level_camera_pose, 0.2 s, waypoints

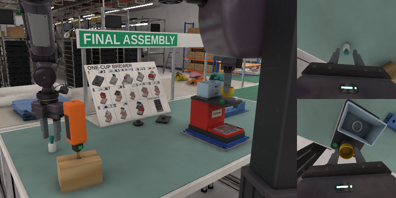R 296 166 891, 0 100 0, 38 0 92, 47. L -330 318 778, 0 100 1, 92 0 -38, 42. Base. Camera 374, 0 23 97, 100 -1 0
R574541473500600500538500592047 L417579445500600501592500462042 B500500500

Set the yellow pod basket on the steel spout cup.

R574544473500600500538500592042
